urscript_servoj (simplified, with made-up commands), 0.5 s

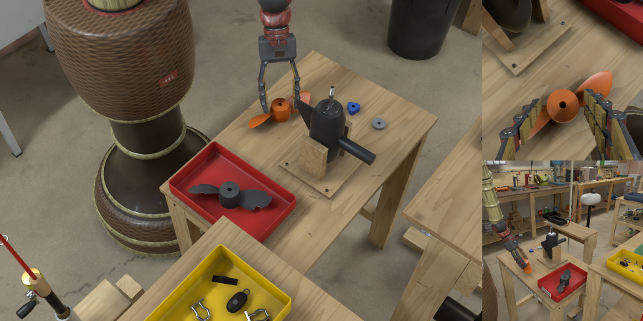R joints -40 11 68 89 -79 27 -27, 442 186 47, 37 -27 -89, -60 -80 -1, 68. Torso joints 277. Camera 1144 -529 1162, -46 37 -81, 67 74 -4
servoj([-0.6966, 0.1934, 1.1799, 1.5481, -1.3788, 0.4665, -0.4699])
rq_move(124)
set_torso([0.277])

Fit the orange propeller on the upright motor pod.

servoj([-0.6965, 0.1975, 1.1750, 1.5492, -1.3735, 0.4674, -0.4758])
rq_move(204)
